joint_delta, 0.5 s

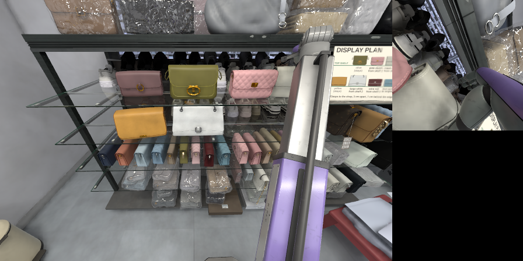R joints 26 132 285 -6 -60 -18, 738 -349 1263, 40 -51 -77, 84 -14 53, 93, tips 15 -10 122, 21 103 119, 4 105 123, -13 106 119, -28 102 98. Torso joints 347. Base. Head -2 33. Camera 45 167 1347, 84 -3 -55, -3 -100 0

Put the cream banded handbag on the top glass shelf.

R500498507497465479500t500507501i500497501m500498500r500496500l500497502 B500500500 E500500
